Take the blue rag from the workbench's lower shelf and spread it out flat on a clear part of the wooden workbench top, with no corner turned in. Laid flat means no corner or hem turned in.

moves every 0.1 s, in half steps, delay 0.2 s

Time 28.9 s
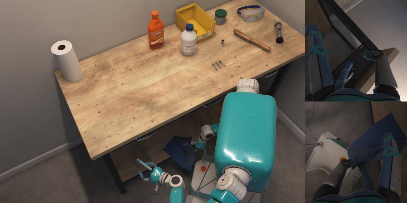C554 R553913437468593479541533585000t500498625i579500620m500509624r418500619e639854465 L472829377419531549448498415030t500522623i595500610m500478623r405500610e517794281

R490444435496476498500i499500500r502500501
R493460454498482499500r502500501
hold
hold
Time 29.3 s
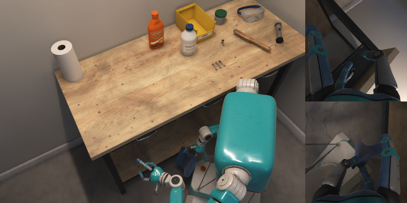C554 R551901422474591469526538589000t500497625i576500622m500509624r422500621e633856462 L472828377419531549448498415030t500522623i595500610m500478623r405500610e517794281

hold
hold
hold
R500496500 L502496501
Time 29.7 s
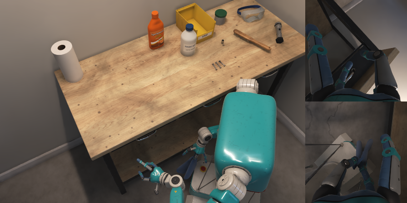C554 R550899420475591468523538590000t500497625i575500622m500509624r424500622e631856461 L472828377419531549448498415030t500522623i595500610m500478623r405500610e517794281

R500492500e497496507 L502490501
R500484500e497488507 L500482500e510502497
R500476500e499480502 L501474498e515500495
R500470500e500472500 L501470498502500501500e514488497
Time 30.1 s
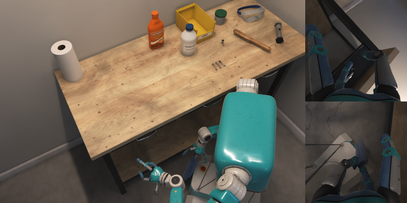C554 R550899420475591468523538590000t500497625i575500622m500509624r424500622e631856462 L472828377419531549448498415030t500522623i595500610m500478623r405500610e517794281

R500464500e500466500 L502462501e511478500
R500456500e500462500 L502456501e511474500
R500450500e501460498 L501452498e511470500
R500448500e501460498 L500448500e509466499
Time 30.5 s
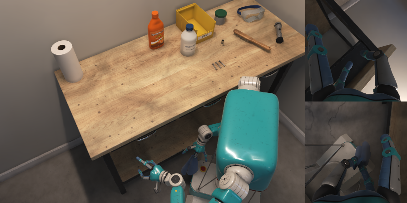C554 R550892420475591468523538590000t500497625i575500622m500509624r424500622e631850462 L472821377418530549448498415030t500522623i595500610m500478623r405500610e520791280

R500452500e500460500 L500452500e508466501
R501454498e500460500 L500454500e508466501
R501456498e500460500 L503456499e508466501
R500456500e502460501 L503456499e506466500
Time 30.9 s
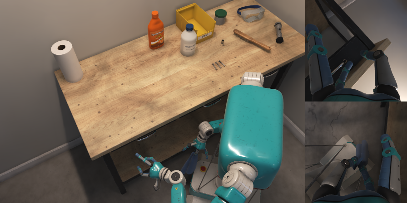C554 R550882420475591468523538590000t500497625i575500622m500509624r424500622e631841462 L472811377418530549448498415030t500522623i595500610m500478623r405500610e522783280

R502460501e502460501 L500460500e506468500
R502460501e502460501 L500460500e506468500
R500456500e502460501 L500456500e506466500
R500456500e500458500 L500456500e506466500
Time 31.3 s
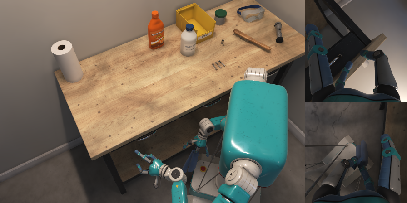C554 R550873420475591468523538590000t500497625i575500622m500509624r424500622e631832462 L472802377418530549448498415030t500522623i595500610m500478623r405500610e524776279

R500458500e502458501 L503458499e506466500
R500458500e502458501 L503458499e506466500
R502456501e502458501 L500456500e504464502
R503456499e502458501 L500456500e504464502
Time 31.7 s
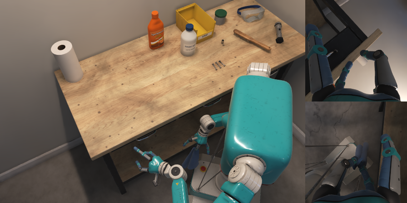C554 R550864420475591468523538590000t500497625i575500622m500509624r424500622e630823462 L472793377418530549448498415030t500522623i595500610m500478623r405500610e525768279

R501458498e502458501 L500458500e506466502
R500456500e500458500 L501456498e506466502
R500456500e502460501 L503458499e504466502
R500458500e502460501 L502458501e504466502
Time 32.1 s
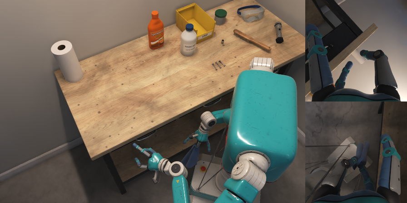C554 R550855420475591468523538590000t500497625i575500622m500509624r424500622e631814462 L472784377418530549448498415030t500522623i595500610m500478623r405500610e526760280

R503458499e502460501 L500458500e504466502
R502458501e502460501 L500458500e504466502
R500460500e500460500 L502460501e504468502
R500458500e500460500 L502458501e504466502
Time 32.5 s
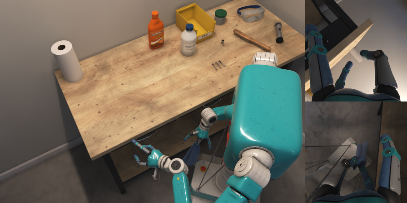C554 R550846420475591468523538590000t500497625i575500622m500509624r424500622e631805462 L472775377418530549448498415030t500522623i595500610m500478623r405500610e527752280

R501454498e500460500 L501456498e504464502
R501460498e500460500 L501460498e504466502
R500460500e500460500 L500460500e504468502
R502456501e500460500 L500456500e504466502
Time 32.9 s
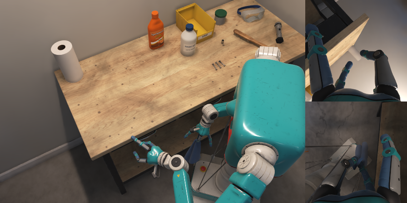C554 R550837420475591468523538590000t500497625i575500622m500509624r424500622e631796462 L472766377418530549448498415030t500522623i595500610m500478623r405500610e528744280

R502458501e502460501 L501458498e504466502
R502458501e500460500 L503458499e504466502
R500460500e500460500 L502458501e504468502
R500458500e500460500 L500458500e503468503
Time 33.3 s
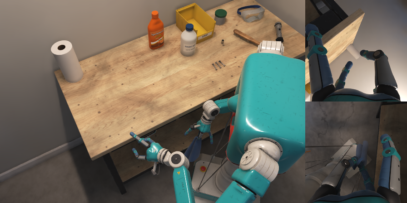C554 R550828420475591468523538590000t500497625i575500622m500509624r424500622e631788462 L472757377418530549448498415030t500522623i595500610m500478623r405500610e529737280

R501458498e500460500 L500460500e504468502
R501458498e500460500 L502458501e504468502
R502462501e500460500 L503462499e506472502
R502468501e501460503 L501468498e507476503
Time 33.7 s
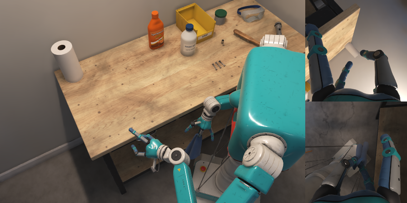C554 R550819420475591468523538590000t500497625i575500622m500509624r424500622e631779462 L472749377418530549448498415030t500522623i595500610m500478623r405500610e530729280

R502476501e501466503 L500476500e507482503
R500482500e499478502 L502482501499500497500e506492502
R500490500e500492500
L500494500500500500500
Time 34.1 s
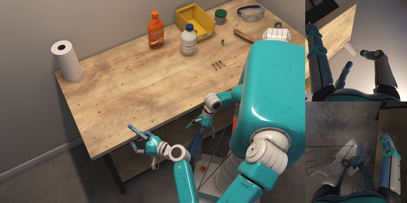C554 R550813420475591468523538590000t500497625i575500622m500509624r424500622e631771462 L472742377418530549448498415030t500522623i595500610m500478623r405500610e531724280

hold
hold
hold
E510496
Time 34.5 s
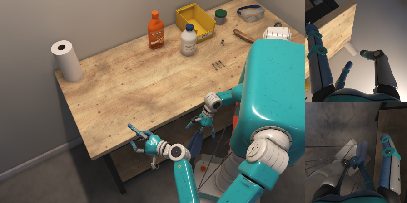C554 R550812420475591468523538590000t500497625i575500622m500509624r424500622e631770462 L472741377419531549448498415030t500522623i595500610m500478623r405500610e532724280

E535485
E568470
E598456
E614449
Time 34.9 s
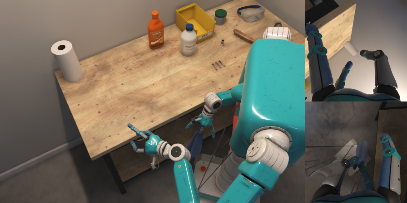C554 R550812420475591468523538590000t500497625i575500622m500509624r424500622e631770462 L472741377419531549448498415030t500522623i595500610m500478623r405500610e532724280

E611450
E590460
E556475
hold
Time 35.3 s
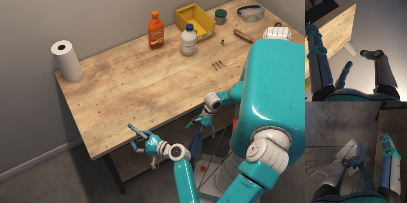C554 R550812420475591468523538590000t500497625i575500622m500509624r424500622e631770462 L472741377419531549448498415030t500522623i595500610m500478623r405500610e532724280

hold
hold
hold
hold
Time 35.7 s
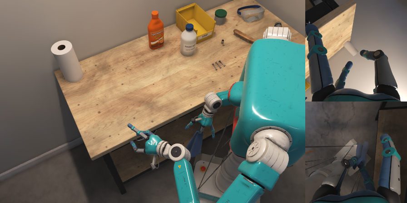C554 R550812420475591468523538590000t500497625i575500622m500509624r424500622e631770462 L472741377419531549448498415030t500522623i595500610m500478623r405500610e532724280

hold
R484456495488494511500
R467414493476486522500
R459400491474484523500
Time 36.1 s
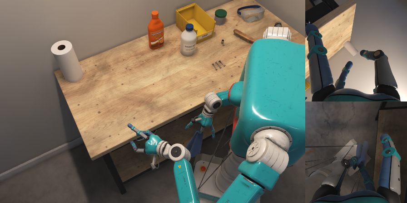C554 R550812420475591468523538590000t500497625i575500622m500509624r424500622e631770462 L472741377419531549448498415030t500522623i595500610m500478623r405500610e532724280

R456402490477486520500t500521486m500474482e462502518
R455402488478488519500t500519487m500476484
R457402487482488517500
R457400487485488515500
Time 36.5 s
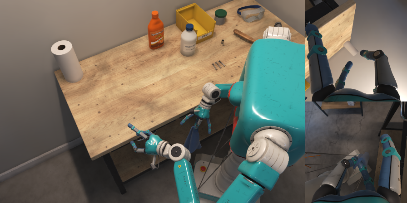C554 R541792418466579449507556583000t500497625i575500622m500509624r424500622e626770465 L472741377419531549448498415030t500522623i595500610m500478623r405500610e532724280

R455400488489488513500
R457402492495486512500
R459398495503486514500
R462396500510488518500
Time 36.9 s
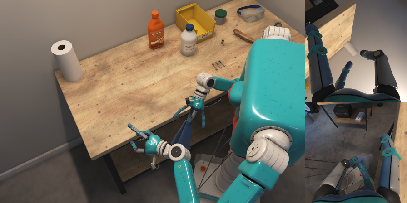C554 R532771415463569438492565576000t500497625i575500622m500509624r424500622e612769465 L472741377419531549448498415030t500522623i595500610m500478623r405500610e532724280

R464396506514488522500
R465398507521490525500e406460519
R464396508524494528500
R460400506525502530500
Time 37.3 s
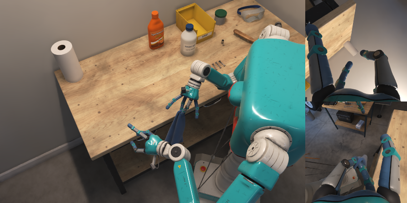C554 R523749415460567438477558578000t500497625i575500622m500509624r424500622e592764466 L472741377419531549448498415030t500522623i595500610m500478623r405500610e532724280

R453402505525508530500
R446408509521514525500
R436416517519520522500
R430422522517524518500
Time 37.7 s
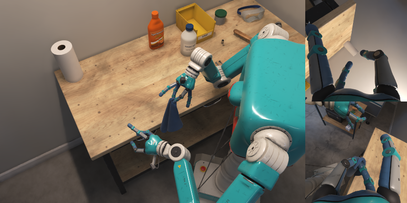C554 R513728417445568451466536587000t500497625i575500622m500509624r424500622e571752468 L472741377419531549448498415030t500522623i595500610m500478623r405500610e532724280

R427426524513528516500
R425430525511530512500e445428503
R423432526512532509500t500521486m500474482 L502496504501498502500
R421430527512536509500t500520487m500475483r501500500 L503494521506492515500
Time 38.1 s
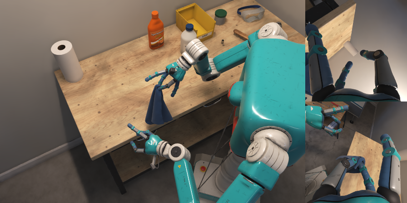C554 R497711422430564470479521595000t500498625i575500622m500509624r424500622e557738468 L472741377419531549448498415030t500522623i595500610m500478623r405500610e532724280

R424432528512538509500t500521486m500474482 L505490543512484526500
R425432529513538511500t500524483m500470478 L509488566514484526500
R424432532513538511500t500527480m500466473 L509482584513488525500
R427436533512540509500t500529476m500463468e475414484 L510482590511490521500
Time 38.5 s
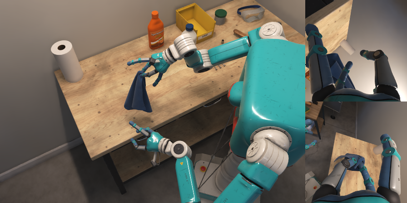C554 R479696428421561496503511599000t500498625i575500622m500509624r425500622e547720466 L472740381413521545453497412030t500522623i595500610m500478623r405500610e532733287

R433438532513538511500t500531473m500461463e481414485 L512482589511492517500
R447448529510530510500t500533469m500459457 L516480589510494515500
R462462523507522510500 L516478589508494514500
R469468519507520508500t500531473m500460462 L516478589507494512500e494516599
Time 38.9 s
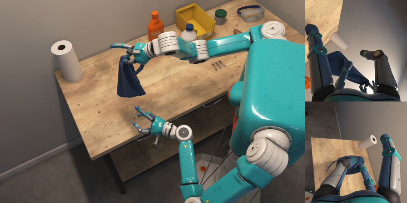C554 R463683436420554525531503595000t500498624i575500622m500510624r425500622e541701463 L474737400408503539461498408030t500522623i595500610m500478623r405500610e532748309

R472472515506518506500t500531472m500459460 L515480583507496512500e494506590
R481482508503510505500t500530473m500459461 L511486549
Rt500528477i499500500m500462466r501500500 L505494513
R502496499t500528476m500461465 L502496499500500500500
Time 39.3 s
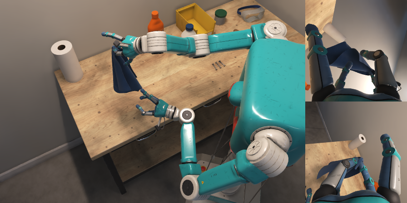C554 R455675441422548540546501589000t500499624i575500622m500511624r425500622e540691459 L476732419407491535465500406030t500522623i595500610m500478623r405500610e531752330

Rt500526479m500464470
Rt500521484i499500501m500470478r501500501
Rt500518488m500474483
R504498498i500500501r500500501
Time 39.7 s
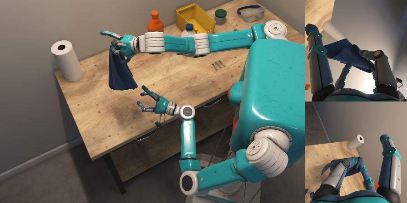C554 R454675441422547541547501588000t500499624i574500622m500511624r426500622e540690458 L477732421407491535465500406030t500522623i595500610m500478623r405500610e530752332

Ri501500500r499500500 L504498498
R504498500m500474483 L504498498
Rr499500499
hold
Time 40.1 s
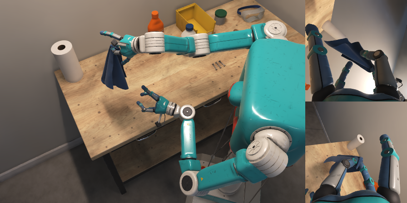C554 R454675441422547541547501588000t500498624i574500623m500511624r426500623e540690459 L477732421407491535465500406030t500522623i595500610m500478623r405500610e531752332

hold
hold
hold
hold
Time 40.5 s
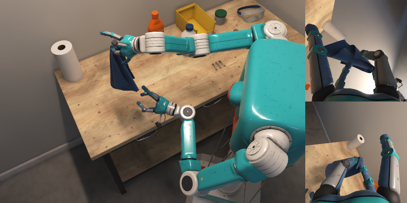C554 R454675441422547541547501588000t500498624i575500623m500511624r425500622e540690459 L477732421407491535465500406030t500522623i595500610m500478623r405500610e531752332

hold
hold
hold
hold
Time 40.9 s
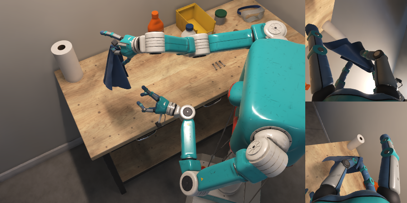C554 R454675441422547541547501588000t500498624i575500623m500511624r425500622e540690459 L477732421407491535465500406030t500522623i595500610m500478623r405500610e531752332

hold
hold
hold
hold
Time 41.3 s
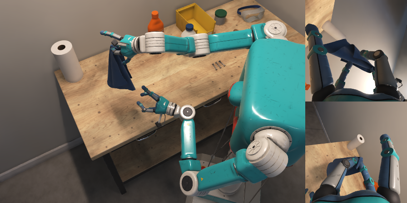C554 R454675441422547541547501588000t500498624i575500623m500511624r425500622e540690459 L477732421407491535465500406030t500522623i595500610m500478623r405500610e531752332

hold
hold
hold
hold
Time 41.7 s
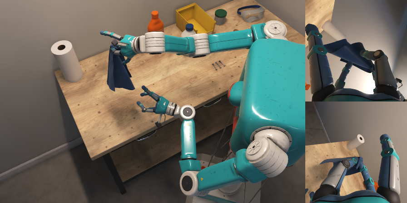C554 R454675441422547541547501588000t500498624i575500623m500511624r425500622e540690459 L477732421407491535465500406030t500522623i595500610m500478623r405500610e531752332

hold
hold
hold
hold
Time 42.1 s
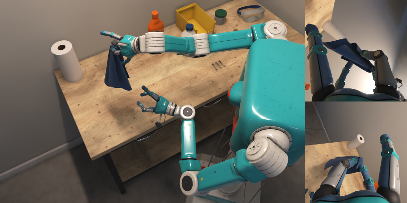C554 R454675441422547541547501588000t500498624i575500623m500511624r425500622e540690459 L477732421407491535465500406030t500522623i595500610m500478623r405500610e531752332

hold
hold
hold
hold
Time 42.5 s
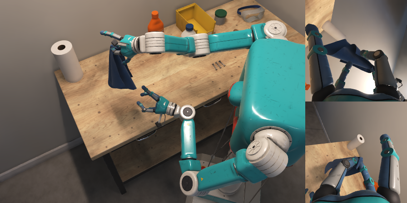C554 R454675441422547541547501588000t500498624i575500623m500511624r425500622e540690459 L477732421407491535465500406030t500522623i595500610m500478623r405500610e531752332

hold
hold
hold
hold
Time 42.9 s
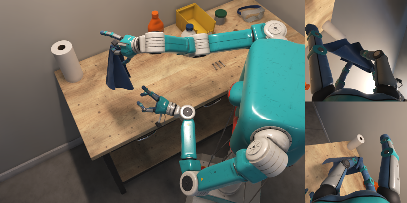C554 R454675441422547541547501588000t500499624i575500623m500511624r425500622e540690459 L477732421407491535465500406030t500522623i595500610m500478623r405500610e531752332

hold
hold
hold
hold
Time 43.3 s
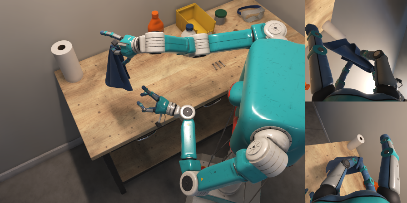C554 R454675441422547541547501588000t500499624i575500623m500511624r425500622e540690459 L477732421407491535465500406030t500522623i595500610m500478623r405500610e531752332

L483484514502500504500
L465470528502500508500
L458464536503500510500
L458464536503500510500
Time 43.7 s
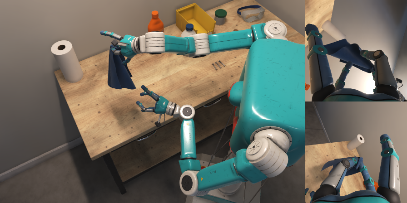C554 R454675441422547541547501588000t500499624i575500623m500511624r425500622e540690459 L475731422407489535465500406030t500522623i595500610m500478623r405500610e530751333

L459464534504500507500
L464466531504500507500
L478478519
hold
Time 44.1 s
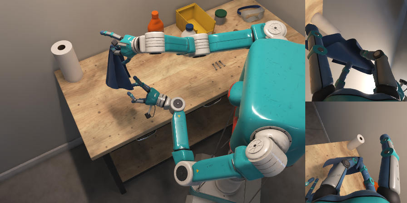C554 R454675441422547541547501588000t500499624i575500623m500511624r425500622e540690459 L466724430408482534465500406030t500522623i595500610m500478623r405500610e525746341

hold
hold
hold
hold
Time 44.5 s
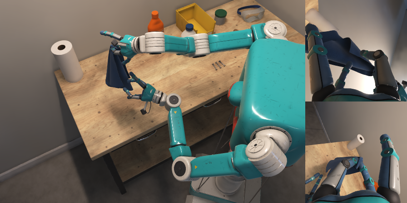C554 R454675441422547541547501588000t500499624i575500623m500511624r425500622e540690459 L463721432408480534465500406030t500522623i595500610m500478623r405500610e523744344

L496500497
L490502494
L485500494498500501500
L481498494
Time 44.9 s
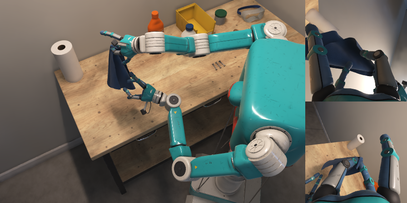C554 R454675441422547541547501588000t500499624i575500623m500511624r425500622e540690459 L462721432408480534465500406030t500522623i595500610m500478623r405500610e523744344

L476498497
L470498500
L470498500e486484503
L472498499
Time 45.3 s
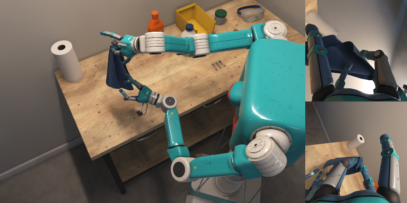C554 R454675441422547541547501588000t500499624i575500623m500511624r425500622e540690459 L458722431408480534465499406030t500522623i595500610m500478623r405500610e522743343

L475496500
L479496500
L490496499
hold
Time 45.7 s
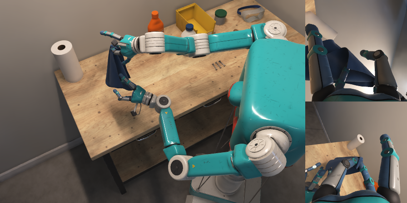C554 R454675441422547541547501588000t500499624i575500623m500511624r425500622e540690459 L451722431408480534465499406030t500522623i595500610m500478623r405500610e519740344

L502498499
hold
hold
hold
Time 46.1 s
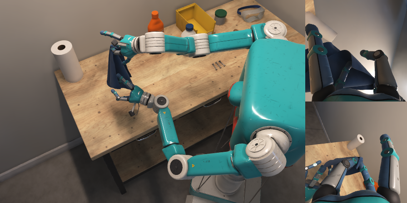C554 R454675441422547541547501588000t500499624i575500623m500511624r425500622e540690459 L449722431408480534465500406030t500522623i595500610m500478623r405500610e519739344

hold
hold
hold
hold
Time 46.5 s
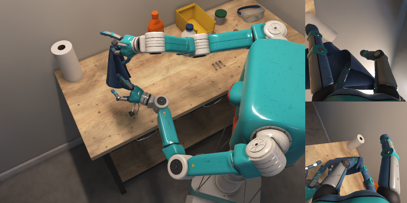C554 R454675441422547541547501588000t500499624i575500623m500511624r425500622e540690459 L449722431408480534465499406030t500522623i595500610m500478623r405500610e519739344

hold
hold
hold
L502496499
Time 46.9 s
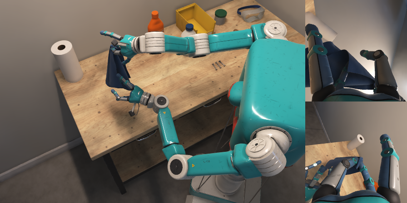C554 R454675441422547541547501588000t500499624i575500623m500511624r425500622e540690459 L449722431408480534465499406030t500522623i595500610m500478623r405500610e519739344

hold
hold
hold
Lt500499500m500501500
Lt500495500m500505500
